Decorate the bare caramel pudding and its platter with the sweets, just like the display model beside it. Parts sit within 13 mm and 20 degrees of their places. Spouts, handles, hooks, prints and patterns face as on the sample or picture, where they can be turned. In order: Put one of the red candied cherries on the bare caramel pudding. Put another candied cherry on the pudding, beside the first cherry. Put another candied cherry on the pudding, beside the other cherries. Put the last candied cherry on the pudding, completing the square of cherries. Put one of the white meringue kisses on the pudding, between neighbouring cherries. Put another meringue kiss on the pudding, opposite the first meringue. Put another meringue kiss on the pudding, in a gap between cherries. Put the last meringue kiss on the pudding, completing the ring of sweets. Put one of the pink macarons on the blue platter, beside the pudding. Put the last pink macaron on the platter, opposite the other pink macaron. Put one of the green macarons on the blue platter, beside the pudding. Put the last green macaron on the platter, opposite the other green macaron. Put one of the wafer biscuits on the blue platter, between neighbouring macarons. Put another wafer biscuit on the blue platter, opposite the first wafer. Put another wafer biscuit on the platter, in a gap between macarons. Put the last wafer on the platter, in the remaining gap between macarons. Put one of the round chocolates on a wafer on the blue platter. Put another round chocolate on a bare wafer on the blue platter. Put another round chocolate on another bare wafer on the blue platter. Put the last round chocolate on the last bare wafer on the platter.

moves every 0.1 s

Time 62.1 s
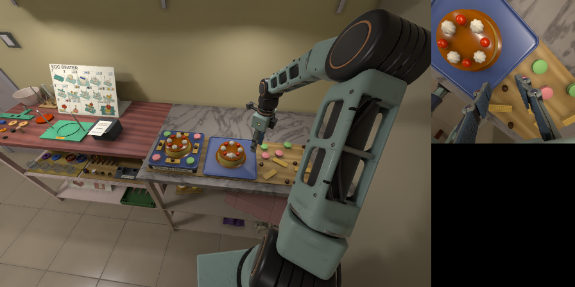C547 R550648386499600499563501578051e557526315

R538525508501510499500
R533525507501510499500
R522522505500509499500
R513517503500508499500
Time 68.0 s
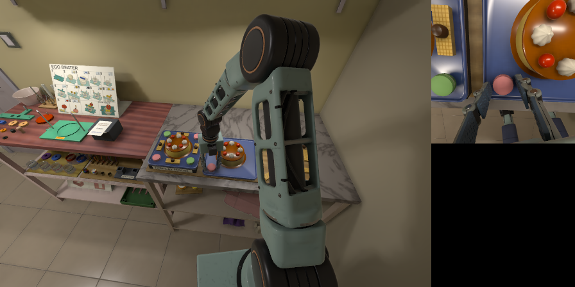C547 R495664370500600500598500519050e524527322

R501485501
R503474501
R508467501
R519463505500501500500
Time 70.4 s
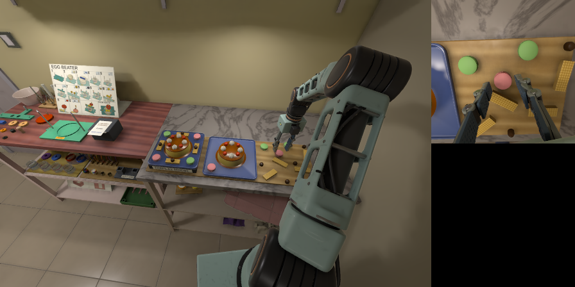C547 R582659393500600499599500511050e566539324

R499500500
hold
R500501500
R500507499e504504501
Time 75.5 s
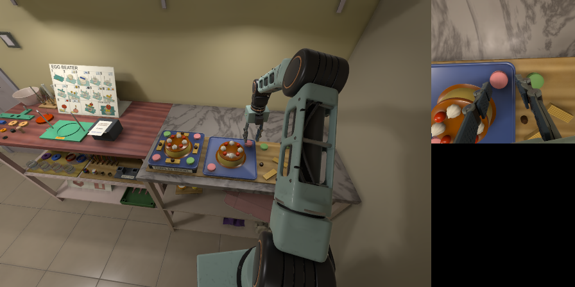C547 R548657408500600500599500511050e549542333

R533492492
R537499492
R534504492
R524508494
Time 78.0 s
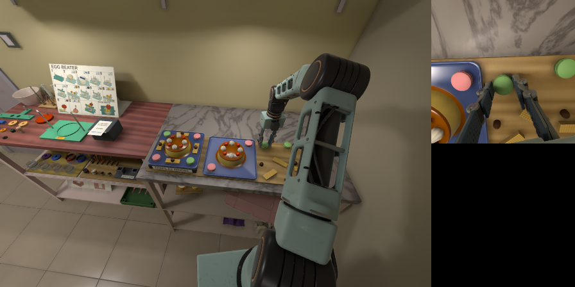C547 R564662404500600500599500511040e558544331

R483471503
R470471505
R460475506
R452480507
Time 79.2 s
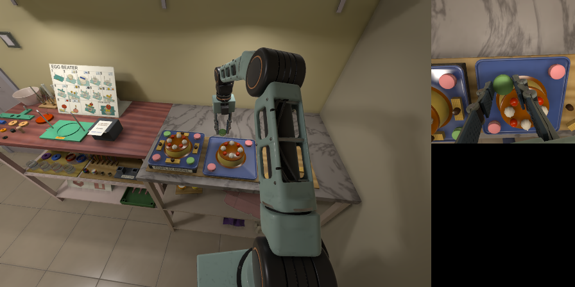C547 R509647413500600500599500511040e529542335

R471532505e487522513
R484531503e494518511
R494523501e498511507
R499511500e500505503
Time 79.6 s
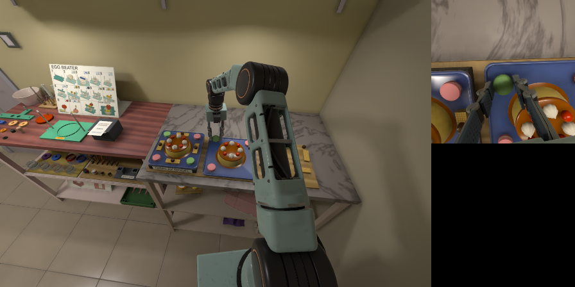C547 R501660414500600500599500511040e525550340

hold
R500500500
hold
R500501500
R500506500
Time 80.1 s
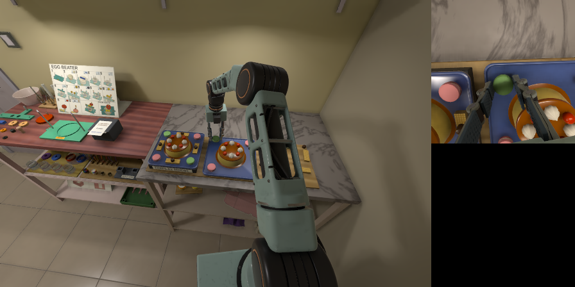C547 R501661414500600500599500511040e525550340

R500511500
R500510500
R500505500500500500510
R500502500
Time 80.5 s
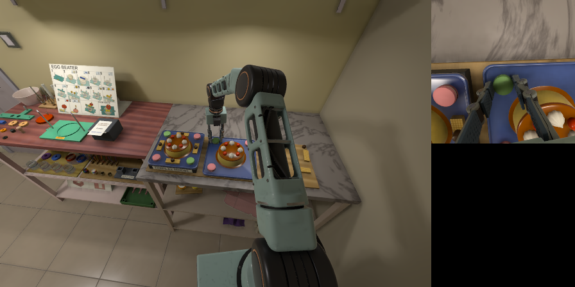C547 R501664414500600500599500511042e525552341

hold
hold
hold
hold
R500493500
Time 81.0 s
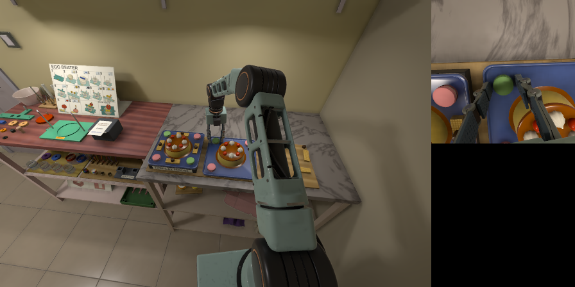C547 R501664414500600500599500511050e525552341

R501486500
R508477499
R518474498
R533479498
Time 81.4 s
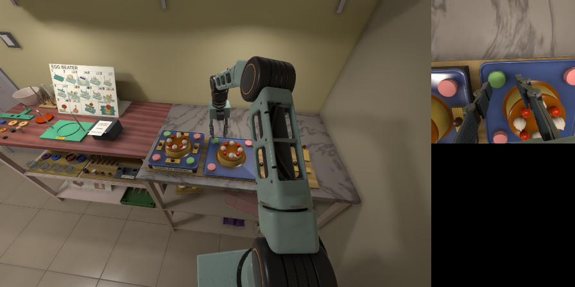C547 R506655414500600500599500511050e527547339

R545486497
R551492497
R551495497
R551498496
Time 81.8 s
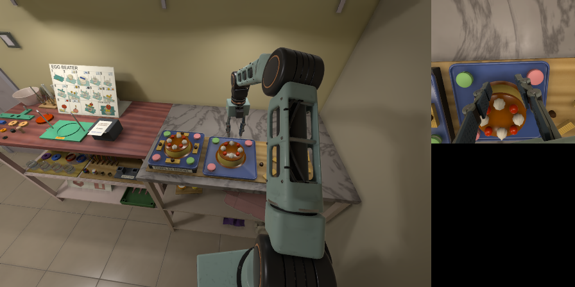C547 R528651412500600500599500511050e538542335

R552500496
R552501496
R552502497
R552502497
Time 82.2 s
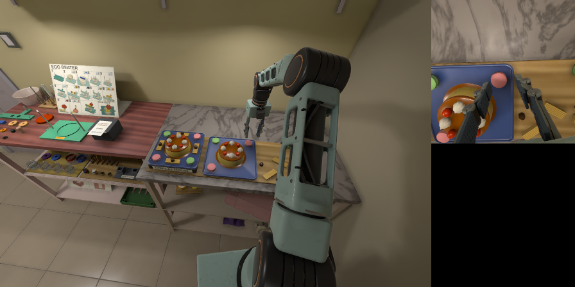C547 R550652411500600500599500511050e549542333

R552503496e527505496
R552504496
R551504497
R551505497
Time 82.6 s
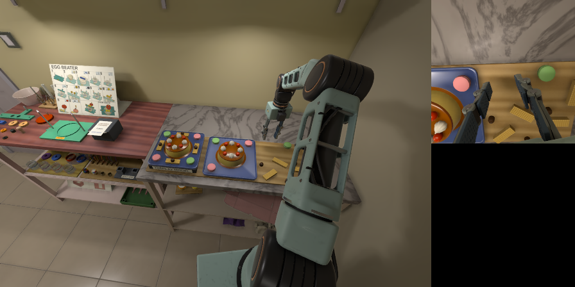C547 R573654409500600500599500511050e560545331

R551506497
R549508496
R545509497
R534510497
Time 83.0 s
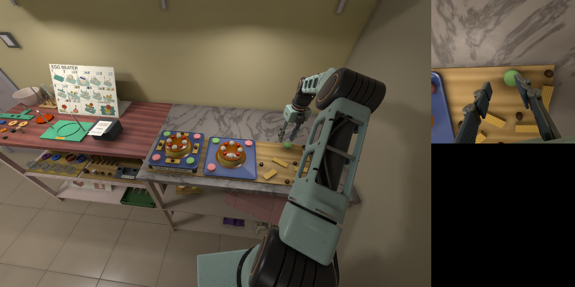C547 R593657407500600500599500511050e569551331

R521510498
R509507500
hold
R500500500
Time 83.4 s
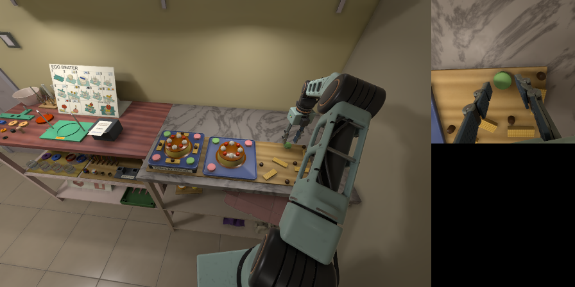C547 R597659407500600500599500511050e572554331

hold
R500501500
R499507499
R499513498
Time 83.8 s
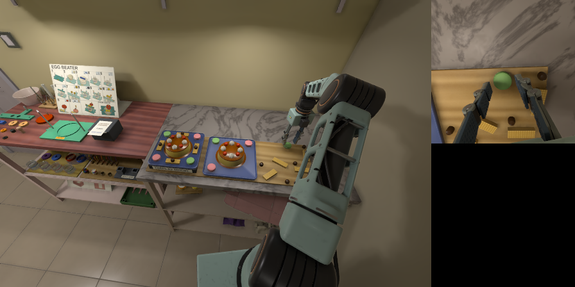C547 R597661407500600500599500511050e572554331

R499514499
R500511500
R500507500
R500503500
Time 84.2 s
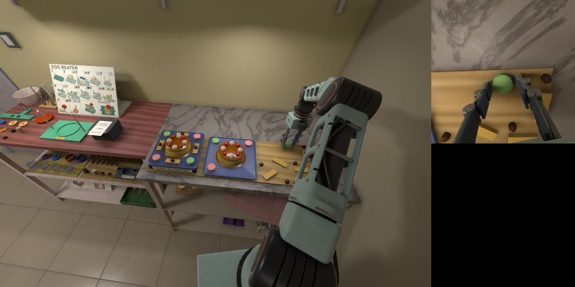C547 R597666406500600500599500511050e572557332

R500501500
R500501500500500500490
hold
hold
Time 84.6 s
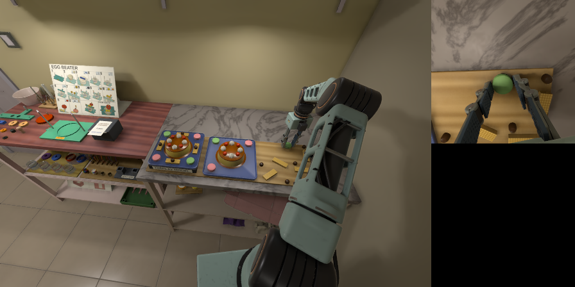C547 R597666406500600500599500511040e572557332

hold
hold
hold
R499493499
R496486497
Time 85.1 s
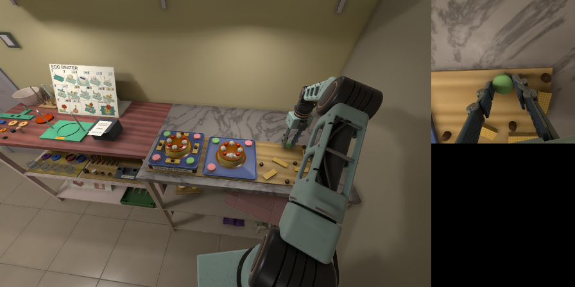C547 R597664406500600500599500511040e572556331

R487482490500499500500
R475484482500498500500
R464486475500497500500
R457490470500497500500e486464480
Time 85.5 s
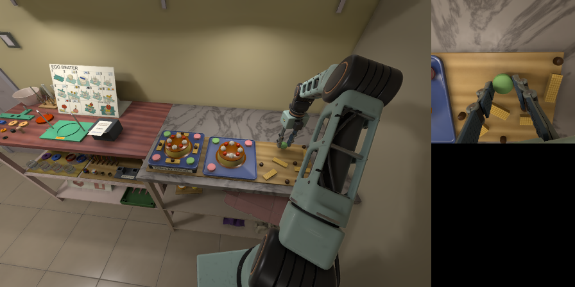C547 R585658398501600500599499514040e568543326

R456494468500497500500e485468481
R456496467499496501500
R455498467499496501500
R455499467499496501500
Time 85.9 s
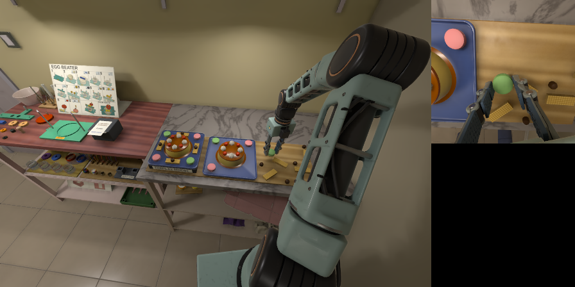C547 R565656384500600501598499519040e560530318

R456500467499497500500
R456501468499497500500
R456503469499496501500
R461506472499496501500
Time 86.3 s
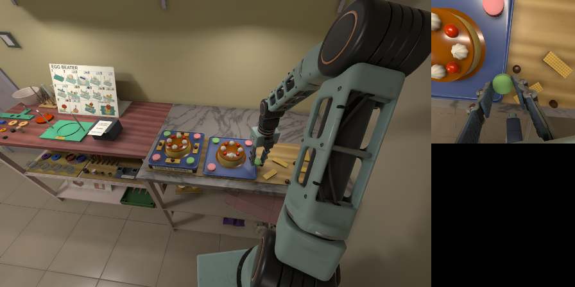C547 R546657370500600501597500525040e551522313

R471509479499497500500
R482510487499497500500
R492507494
hold
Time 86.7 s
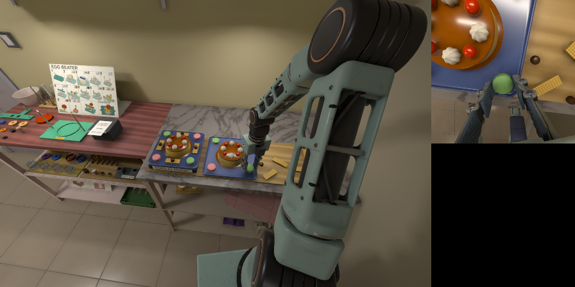C547 R539660365501600500596500528040e546521313

hold
R500500500
R500501500
R500506499
R500511498
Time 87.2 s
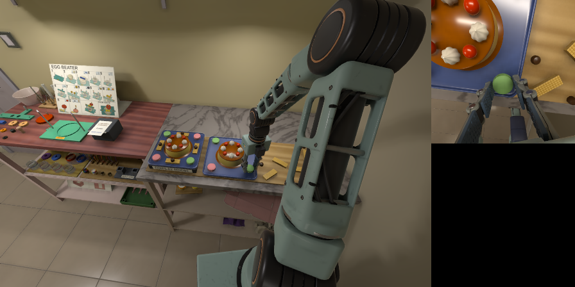C547 R539661365500600500596500528040e547521313

R500510499
R500506500501500500510
hold
R500500499500500500500
